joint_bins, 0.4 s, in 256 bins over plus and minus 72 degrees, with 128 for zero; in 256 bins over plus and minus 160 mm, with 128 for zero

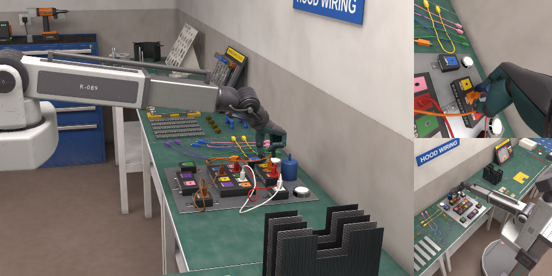R joints -5 80 176 21 -47 -43, 785 121 86, 6 -6 -100, 81 59 1, 17, tips 16 22 122, 15 69 123, 5 39 92, -8 31 78, -18 32 69. Torso joints 698. Base. Camera 357 -1375 678, 14 93 -33, 99 -15 0

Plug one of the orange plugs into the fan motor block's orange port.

128 130 126 127 127 129 33 128 131 128 128 128 128 128 126 124 128 128 128 128 128 129 128 128 128 128
